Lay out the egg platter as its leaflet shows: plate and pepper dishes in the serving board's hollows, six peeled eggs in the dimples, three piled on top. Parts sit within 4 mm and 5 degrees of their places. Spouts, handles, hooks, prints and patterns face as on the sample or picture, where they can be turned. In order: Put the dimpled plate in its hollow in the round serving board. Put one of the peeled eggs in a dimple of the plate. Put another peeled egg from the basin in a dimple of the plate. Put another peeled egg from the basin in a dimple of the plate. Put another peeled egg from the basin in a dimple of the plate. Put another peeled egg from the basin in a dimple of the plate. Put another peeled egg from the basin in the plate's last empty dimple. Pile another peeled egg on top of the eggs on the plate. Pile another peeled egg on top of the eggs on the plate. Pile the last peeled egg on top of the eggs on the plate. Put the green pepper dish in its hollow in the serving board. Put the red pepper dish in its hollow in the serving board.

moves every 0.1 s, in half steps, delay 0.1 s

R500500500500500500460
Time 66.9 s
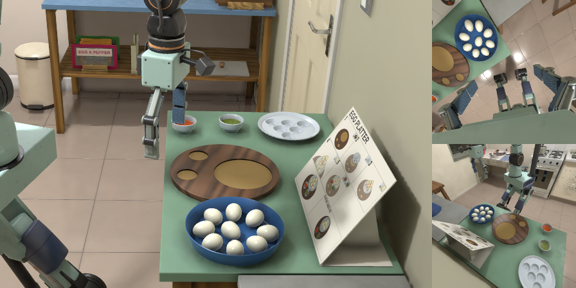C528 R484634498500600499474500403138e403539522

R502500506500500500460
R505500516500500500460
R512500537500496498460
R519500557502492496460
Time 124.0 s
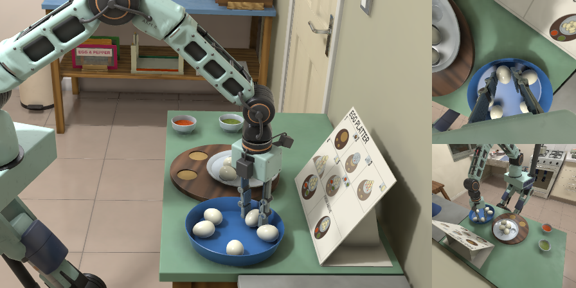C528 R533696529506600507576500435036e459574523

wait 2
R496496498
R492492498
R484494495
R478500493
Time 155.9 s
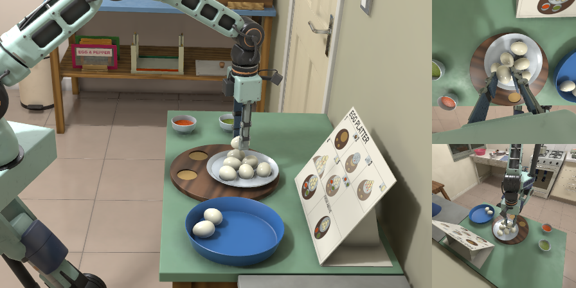C528 R527679589502600501530501404036e452573558

R502518500
R502524500
R502526500500498500500
R500520500
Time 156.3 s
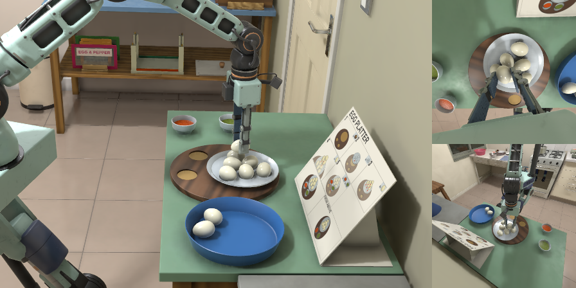C528 R527683589503600501530500404036e452574558

R498512500
hold
R500500500
hold
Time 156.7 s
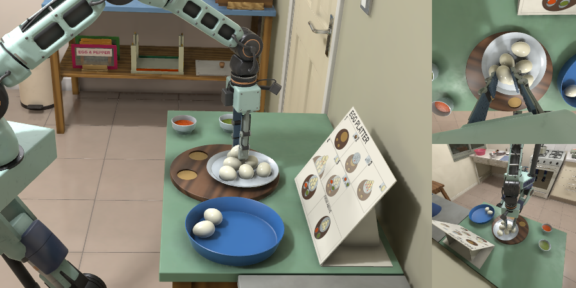C528 R527686589503600501530500405036e453575558

hold
R500500500500500500504
hold
hold
hold
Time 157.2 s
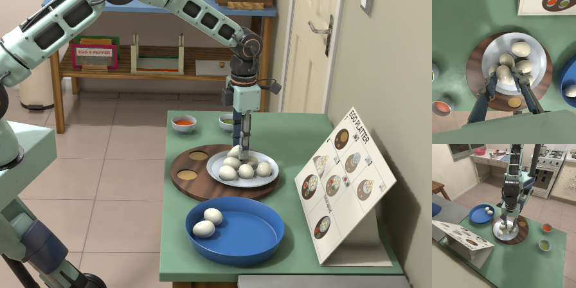C528 R527686589503600501530500405040e453575558

R500492500
R500484500
R500468500
R498456496
R491450476e476468491
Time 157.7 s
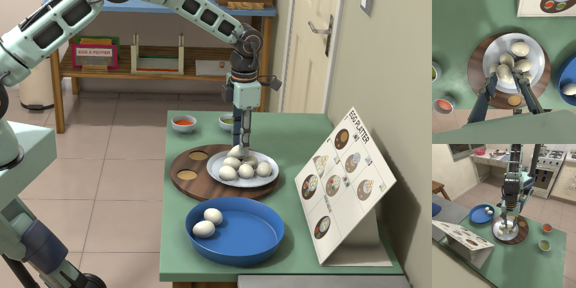C528 R527682589503600501530500405040e452573558

R484454449e469456479
R474470421500502498500e468450460
R469488396500504498500
R463496386500504498500
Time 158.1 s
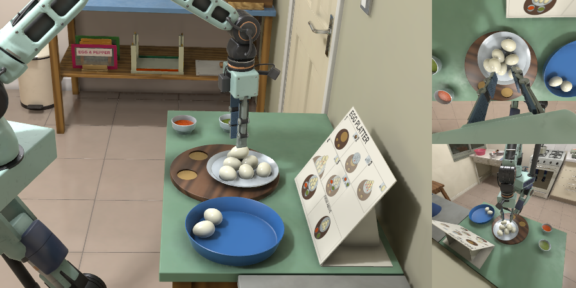C528 R523673578504600501530500405040e446564553

R463498384500504498500
R461500380500504498500
R461504380500504498500
R461508380
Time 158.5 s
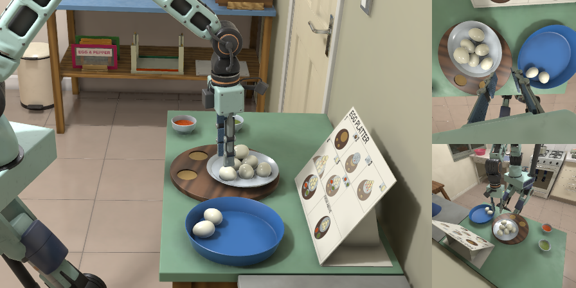C528 R515673553506600502527500404040e438554540

R463514384500504498500
R467526392
R468538402498504498500
R477548429
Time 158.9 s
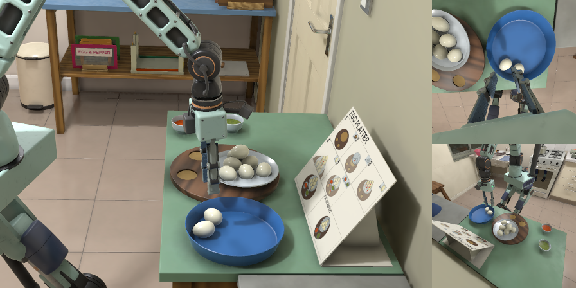C528 R506676527508600503525500403040e433550529

R484552453
R493542478
R498526492
R500514500
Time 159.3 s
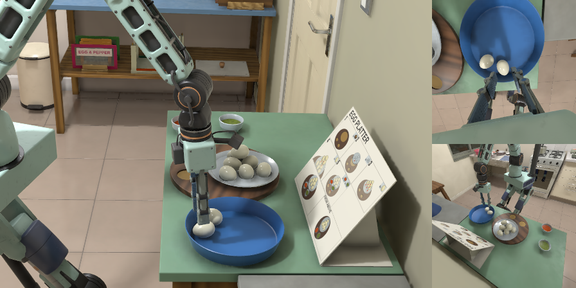C528 R503686516509600502524500403040e437552525

R500504500
hold
hold
hold
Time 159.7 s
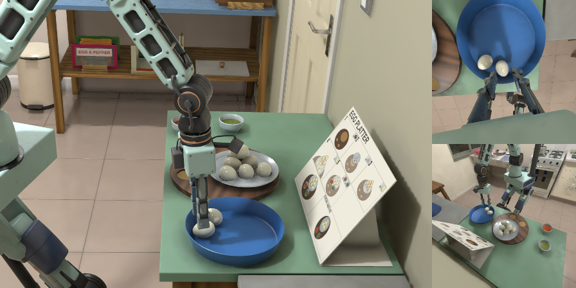C528 R502688516509600502524499403040e438553525

R500506502500500500506
R502512502
R502522504502500500500
R502528504
R502528502
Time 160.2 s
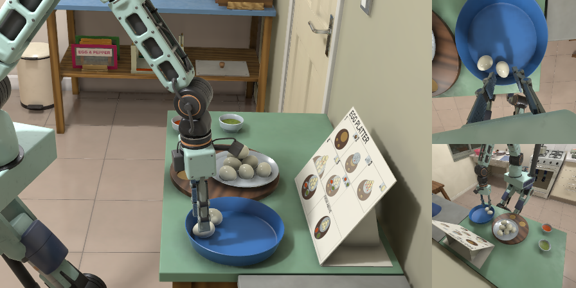C528 R503691516509600502524500403046e440554524

R504522500
R502516500
R500510500
R500504500
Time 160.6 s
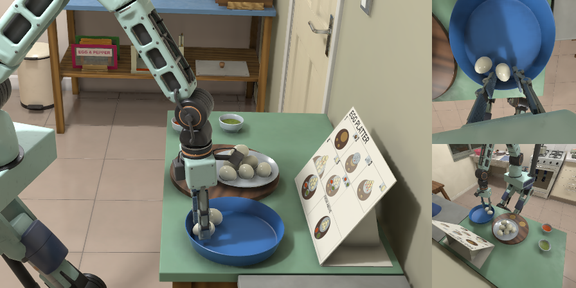C528 R503696517509600502524500403046e443557524

hold
hold
R500500500500500500489
hold
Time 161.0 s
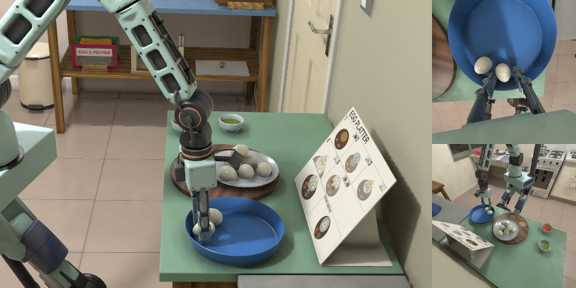C528 R503696517509600502524500403044e444557524

hold
hold
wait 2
R500492500
R498484500
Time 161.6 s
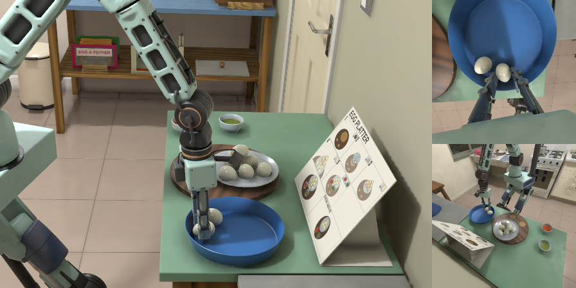C528 R503696517509600502524500403036e444557524

R498468500
R498454502
R503440514500494500500
R511436533498482500500
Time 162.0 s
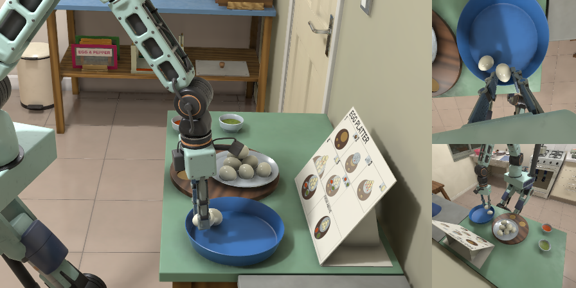C528 R503688517509600502524500403036e439554524

R518446549496460502500
R521464557496440502500
R523478559496430502500
R521486559496426502500e513508513
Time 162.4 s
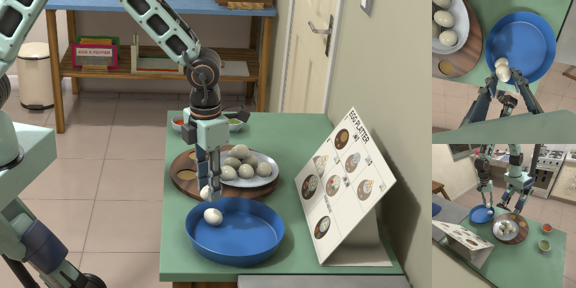C528 R507677528508600502556498417036e435551527

R521492561496426502500
R521496561496426502500
R521498561496424502500
R521498561498426502500
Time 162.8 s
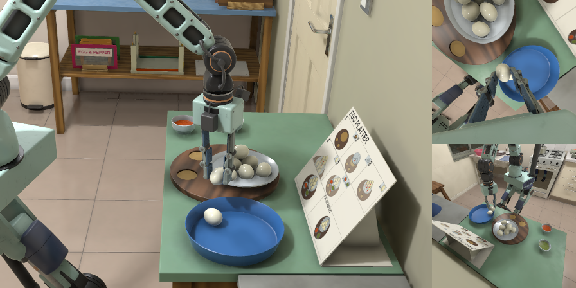C528 R512676541504600502592497461036e438553529

R521500561500428502500
R523500561500426500500
R523500561500426500500
R521500561500426502500
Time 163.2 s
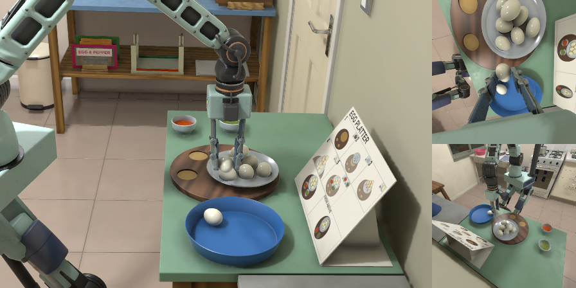C528 R517675555502600502598498517036e445558530

R521502561500428502500
R523502563500430500500
R523506563500446500500
R521512559500464500500
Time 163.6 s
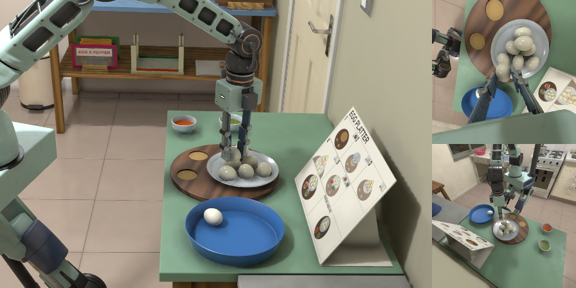C528 R522676568500600502576499565036e452565532

R514518539502482500500
R505518520
hold
R500502500
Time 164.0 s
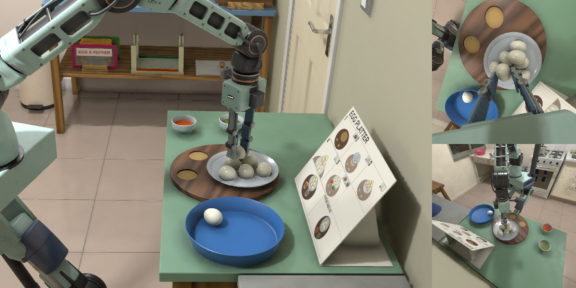C528 R525679576499600502568499574036e457571536

hold
hold
R500500500
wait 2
R500510500
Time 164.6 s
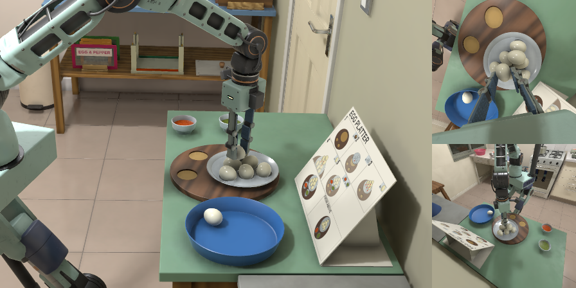C528 R525679576499600502568499573036e457571536

R500518498
R500526498
R500524500
R500520502
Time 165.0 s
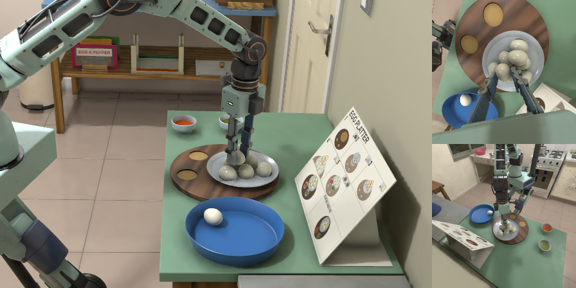C528 R525683575499600502568499573036e458572536

R500512500
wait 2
R500500500
hold
R500500500498498500504
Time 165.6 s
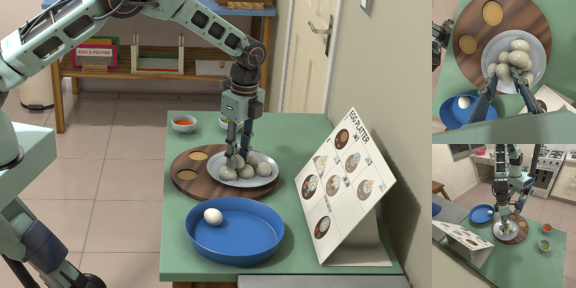C528 R525686575499600502568499573036e459574537

hold
R500500500500500500500
R500500500
hold
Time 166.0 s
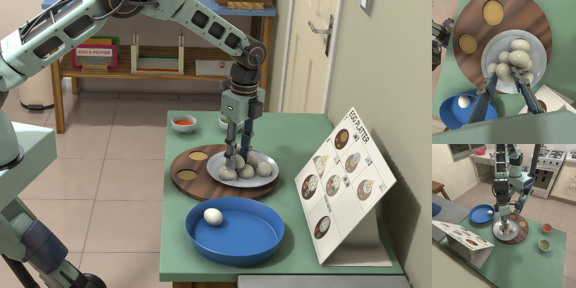C528 R525686575499600502568500574040e459574537

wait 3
R500494500
R500484500
R502468500
R500456496
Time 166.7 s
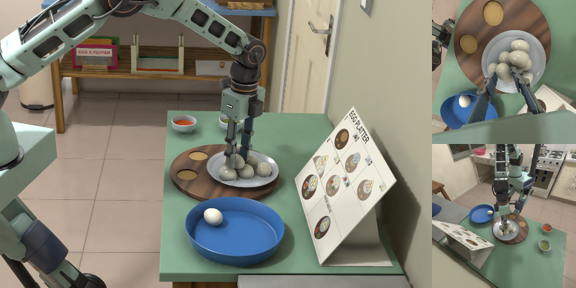C528 R525684575499600502568499574040e458573537

R491450476
R482454449498502500500
R474470419496504498500
R467488398496508496500
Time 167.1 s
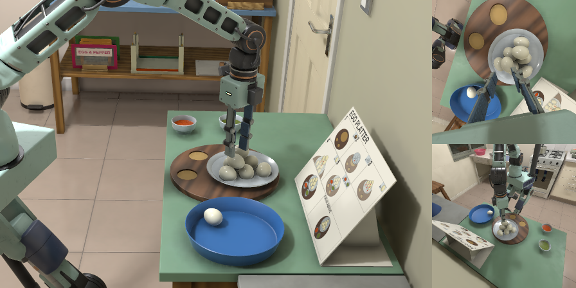C528 R523674570500600501568500573040e453567533

R463500386494508494500e450454464
R461508384492508496500e453460470
R463522392494508496500e465472472
R468540402494508496500e479486475
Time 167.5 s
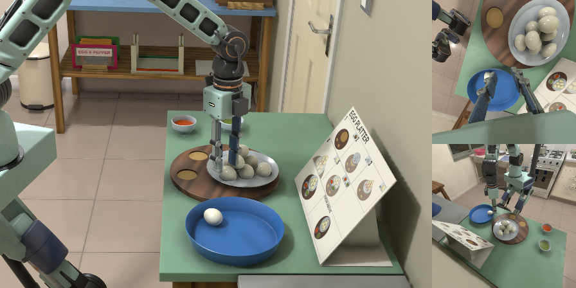C528 R514674543504600496573499569040e441555523

R477552433494506496500
R488556463496504498500
R495544484
R498528496
